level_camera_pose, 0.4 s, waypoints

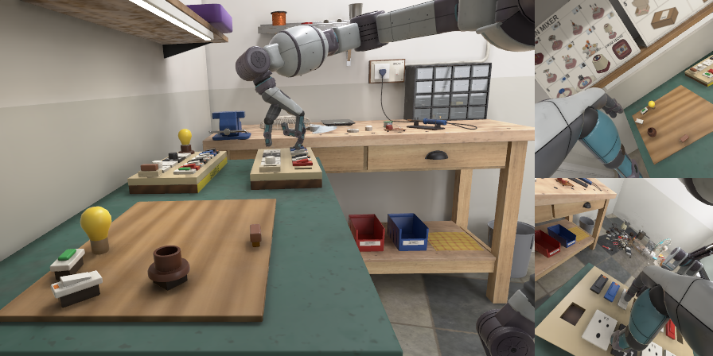R 45 179 1159, -14 99 2, 99 14 -3, 45, tips 21 12 153, 22 101 154, 9 54 92. L 6 -151 418, 0 100 0, 100 0 -7, 119, tips 22 14 152, 30 -130 154, 6 -130 154. Base. Camera 261, -1 24 97, 100 4 0
R511545540486599502599514497045t500500500i500500500m500500500 L501462354500600500600500493119t500500500i500500500m500500500 B500500500

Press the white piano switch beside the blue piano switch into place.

R510542537484599502598516493067t500491500i499525498m500500499 L501462355500600500600500493119
